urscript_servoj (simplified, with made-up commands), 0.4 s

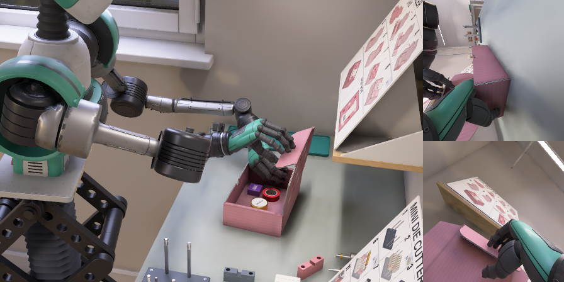R joints 78 -1 -115 84 -25 -109 112, 544 69 990, 91 -20 -36, 35 -8 93, 42, tips 9 0 124, 21 54 126, 3 60 129, -13 54 122, -27 50 109. L joints 19 32 -15 84 92 -60 -135, 545 176 827, 73 -31 -61, 36 93 -4, 4, tips 15 -37 124, 21 -55 125, 4 -56 125, -13 -57 121, -27 -55 110. Torso joints 286. Base. Camera 369 -1211 1704, 0 88 -48, 100 2 2
right: servoj([1.3572, -0.0092, -2.0018, 1.4666, -0.4298, -1.9080, 1.9544])
right: rq_move(143)
right: set_thumb([0.009, 0.000, 0.124])
right: set_index([0.021, 0.054, 0.126])
right: set_middle([0.003, 0.060, 0.129])
right: set_ring([-0.013, 0.054, 0.122])
right: set_little([-0.027, 0.050, 0.109])
left: servoj([0.3303, 0.5659, -0.2680, 1.4743, 1.6030, -1.0541, -2.3502])
left: rq_move(245)
left: set_thumb([0.015, -0.037, 0.124])
left: set_index([0.021, -0.055, 0.125])
left: set_middle([0.004, -0.056, 0.125])
left: set_ring([-0.013, -0.057, 0.121])
left: set_little([-0.027, -0.055, 0.110])
set_torso([0.286])
set_base([0.000, 0.000, 0.0000])

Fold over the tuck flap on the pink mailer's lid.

right: servoj([1.2943, 0.0083, -1.9561, 1.3970, -0.4859, -1.8352, 1.9479])
right: rq_move(149)
right: set_thumb([0.009, 0.000, 0.125])
right: set_index([0.021, 0.055, 0.126])
right: set_middle([0.003, 0.055, 0.127])
right: set_ring([-0.013, 0.053, 0.121])
left: servoj([0.3147, 0.5526, -0.2547, 1.4544, 1.6219, -1.0458, -2.4086])
left: rq_move(255)
left: set_thumb([0.019, -0.062, 0.113])
left: set_index([0.020, -0.041, 0.119])
left: set_middle([0.004, -0.048, 0.121])
left: set_ring([-0.012, -0.056, 0.121])
left: set_little([-0.026, -0.052, 0.109])
set_base([0.000, 0.000, -0.0002])
